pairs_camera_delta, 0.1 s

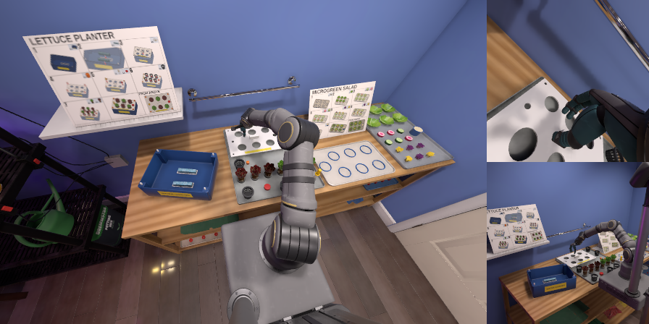R 1 -167 915, 0 58 81, -16 -80 58, 33, tips 12 17 104, 20 62 105, 6 62 105. Base. Head -13 55. Camera 1521, 0 -58 -82

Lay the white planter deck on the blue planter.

position x=+50 y=-17 z=+31 rotation rx=+0.5 ry=-1.4 rz=-2.0 thumb thumb_x=+0 thumb_y=+0 thumb_z=+0 index index_x=+0 index_y=+0 index_z=+0 middle middle_x=+0 middle_y=+0 middle_z=+0 | base forward=+0 left=+0 turn_left=+0.0
